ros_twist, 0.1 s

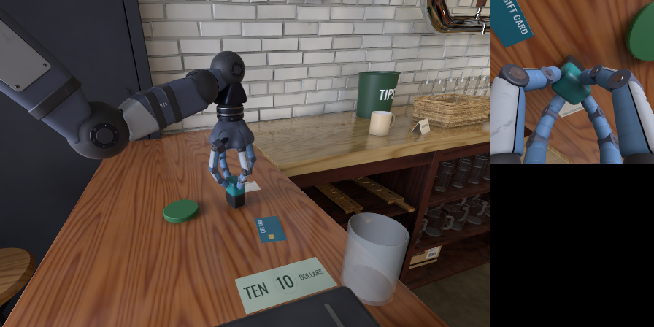R 417 124 74, 0 0 -100, -20 98 0, 41, tips 0 -29 146, 23 0 146, 0 28 146, -24 0 146. Base. Camera 251 -399 345, 32 86 -39, 93 -37 -4

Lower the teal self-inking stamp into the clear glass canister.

twist: {linear: {x: 0.000, y: 0.000, z: 0.000}, angular: {x: 0.00, y: 0.00, z: 0.00}}
gripper: {position: 0.026}
thumb: {thumb_x: 0.000, thumb_y: 0.000, thumb_z: 0.000}
index: {index_x: 0.000, index_y: 0.000, index_z: 0.000}
middle: {middle_x: 0.000, middle_y: 0.000, middle_z: 0.000}
ring: {ring_x: 0.000, ring_y: 0.000, ring_z: 0.000}
cmd_vel: {linear: {x: 0.000, y: 0.000}, angular: {z: 0.00}}
